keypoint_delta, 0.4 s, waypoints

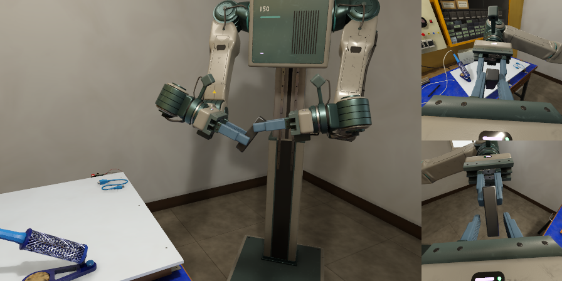R 83 234 776, 87 40 -29, -25 -15 -96, 46. L 114 204 772, -96 19 23, 26 14 96, 22. Camera 524, 0 29 96, 100 1 0

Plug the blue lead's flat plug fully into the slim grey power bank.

R453525515493508498499508509 L500500500495496479506503521
